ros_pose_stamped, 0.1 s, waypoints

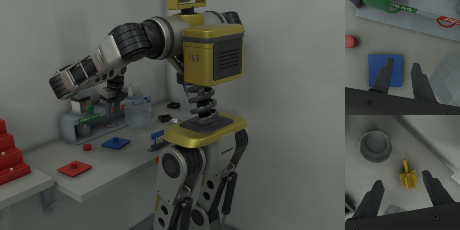R 440 -445 104, -25 -11 -96, -52 -83 23, 64. L 448 47 122, 28 2 -96, 10 -99 1, 30. Base. Camera -812 870 610, 70 -64 -32, -69 -73 -4
right_pose: {position: {x: 0.4404, y: -0.4449, z: 0.1043}, orientation: {x: 0.950, y: -0.281, z: -0.104, w: 0.088}}
right_gripper: {position: 0.0643}
left_pose: {position: {x: 0.4482, y: 0.0471, z: 0.1223}, orientation: {x: -0.989, y: -0.050, z: -0.141, w: 0.003}}
left_gripper: {position: 0.0304}
base: {forward: 0.0000, left: 0.0000, turn_left: 0.000}

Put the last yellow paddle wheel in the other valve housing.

right_pose: {position: {x: 0.4335, y: -0.4521, z: 0.0843}, orientation: {x: 0.949, y: -0.285, z: -0.105, w: 0.090}}
left_pose: {position: {x: 0.4351, y: 0.0595, z: 0.1123}, orientation: {x: -0.988, y: -0.049, z: -0.146, w: 0.007}}
base: {forward: 0.0000, left: -0.0001, turn_left: 0.000}
